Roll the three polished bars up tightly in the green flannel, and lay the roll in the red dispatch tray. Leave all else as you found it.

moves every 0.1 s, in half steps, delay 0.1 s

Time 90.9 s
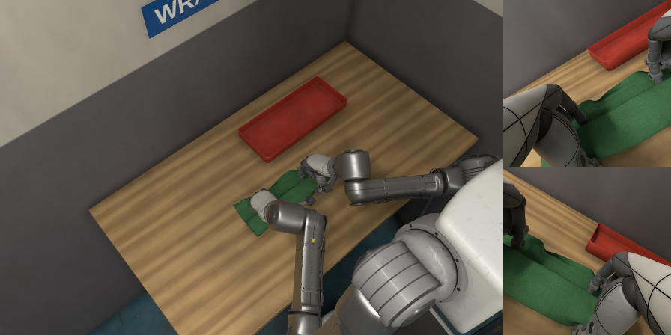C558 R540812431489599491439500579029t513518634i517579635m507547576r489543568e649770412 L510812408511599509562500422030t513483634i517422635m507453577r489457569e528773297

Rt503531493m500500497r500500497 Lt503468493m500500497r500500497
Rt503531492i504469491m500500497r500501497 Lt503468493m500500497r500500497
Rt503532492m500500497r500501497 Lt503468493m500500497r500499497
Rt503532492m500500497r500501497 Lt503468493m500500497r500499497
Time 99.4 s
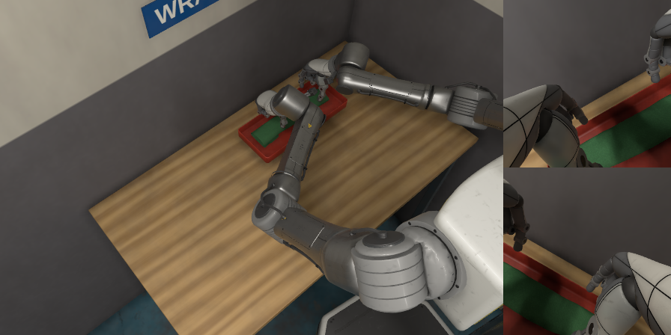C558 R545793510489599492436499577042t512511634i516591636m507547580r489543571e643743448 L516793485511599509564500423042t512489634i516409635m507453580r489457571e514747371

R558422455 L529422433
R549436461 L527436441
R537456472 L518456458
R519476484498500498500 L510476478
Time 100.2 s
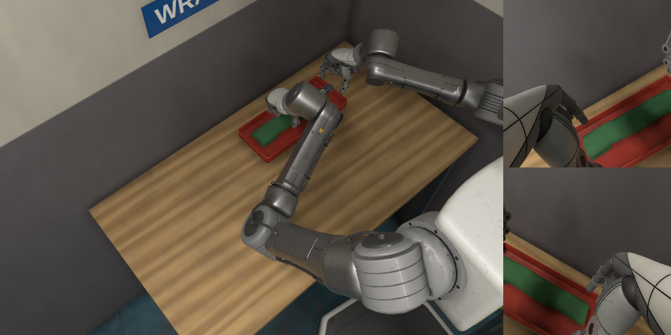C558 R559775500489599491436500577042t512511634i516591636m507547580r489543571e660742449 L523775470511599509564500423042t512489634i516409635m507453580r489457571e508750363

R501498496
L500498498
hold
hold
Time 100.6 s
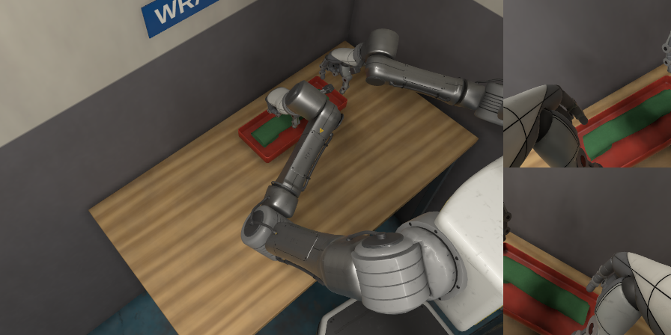C558 R559775500489599491436500577042t512511634i516591636m507547580r489543571e660742449 L523775470511599509564500423042t512489634i516409635m507453580r489457571e508750363

hold
hold
hold
hold
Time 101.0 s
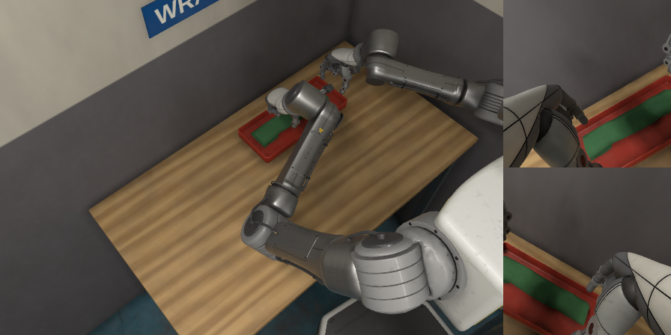C558 R559775500489599491436500577042t512511634i516591636m507547580r489543571e660743449 L523775470511599509564500423042t512489634i516409635m507453580r489457571e508750363

hold
hold
hold
hold
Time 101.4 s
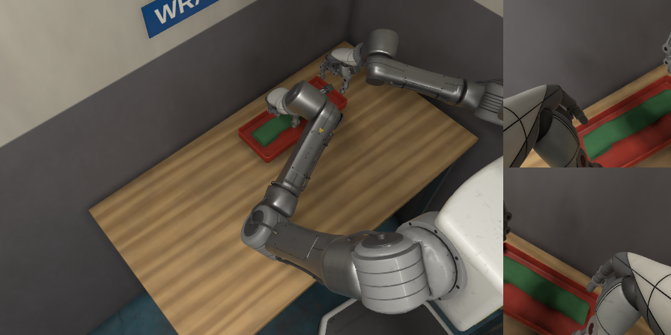C558 R559775500489599491436500577042t512511634i516591636m507547580r489543571e660742449 L523775470511599509564500423042t512489634i516409635m507453580r489457571e508750363

done
